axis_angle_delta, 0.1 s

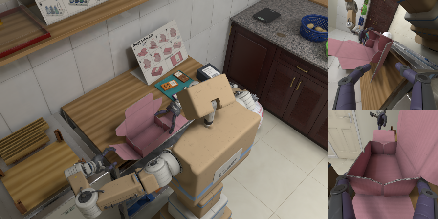R 398 -74 59, -1 93 -38, 100 2 0, 126, tips 0 -81 142, 0 81 142. L 376 278 107, 9 -88 -46, -42 39 -82, 57, tips 0 37 146, 0 -37 146. Base. Camera -455 704 1484, 48 -46 -75, -69 -73 0

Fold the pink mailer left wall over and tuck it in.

right position: 0.0 0.0 0.0; rotation: 0.97 0.22 0.04 0.1; gripper: 12.6; thumb: 0.0 0.1 0.1; index: 0.0 -0.2 0.1
left position: -0.6 -0.4 -3.9; rotation: -0.58 0.61 0.54 10.2; gripper: 5.7; thumb: 0.0 0.0 0.0; index: 0.0 0.0 0.0
base: 0.0 0.0 0.0
